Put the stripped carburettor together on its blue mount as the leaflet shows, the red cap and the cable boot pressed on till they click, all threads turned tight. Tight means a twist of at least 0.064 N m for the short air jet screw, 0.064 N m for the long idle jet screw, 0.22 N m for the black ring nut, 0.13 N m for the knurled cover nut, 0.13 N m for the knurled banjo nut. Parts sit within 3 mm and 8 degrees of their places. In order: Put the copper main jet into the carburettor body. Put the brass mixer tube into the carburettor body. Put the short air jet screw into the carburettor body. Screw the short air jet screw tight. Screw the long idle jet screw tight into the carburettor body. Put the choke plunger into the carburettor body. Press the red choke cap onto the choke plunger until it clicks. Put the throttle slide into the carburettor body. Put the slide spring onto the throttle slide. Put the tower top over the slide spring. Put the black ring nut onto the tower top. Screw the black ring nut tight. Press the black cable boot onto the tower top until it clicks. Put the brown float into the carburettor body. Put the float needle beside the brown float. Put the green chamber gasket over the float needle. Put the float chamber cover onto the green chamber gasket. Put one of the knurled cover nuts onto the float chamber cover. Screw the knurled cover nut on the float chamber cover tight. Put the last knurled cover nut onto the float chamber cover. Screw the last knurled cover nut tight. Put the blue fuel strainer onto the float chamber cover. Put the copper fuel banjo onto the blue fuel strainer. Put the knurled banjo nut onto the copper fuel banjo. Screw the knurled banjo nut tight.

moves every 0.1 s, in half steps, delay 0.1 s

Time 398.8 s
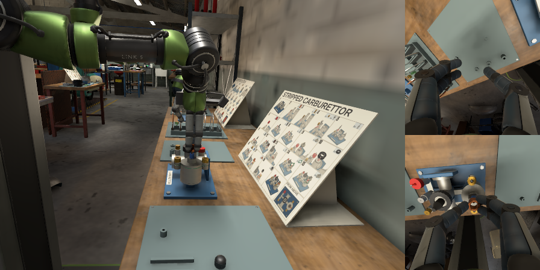C517 R496553396500600498509498400012t500485645i512515647m488515646e417489349 L487549468514597519443524421040t500529646i512472646m488472646e404489458

R498516500
R498510500
hold
hold
hold
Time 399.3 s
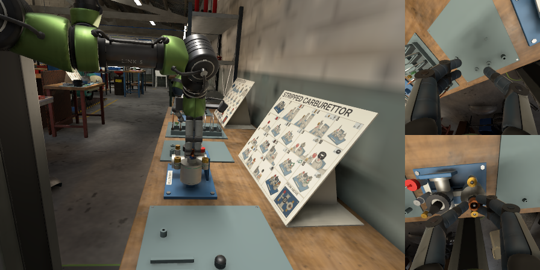C517 R496556396500600498509498400012t500485645i512515647m488515646e417489349 L487549468514597519443524421040t500529646i512472646m488472646e404489458

R498508500
R498514500t500506498i500494498m500495498
R500512500t500502499i500498499m500498499
Rt500499500i500501500m500501500
R498500498t500498500i500502500m500502500
Rt500497500i500503500m500504500
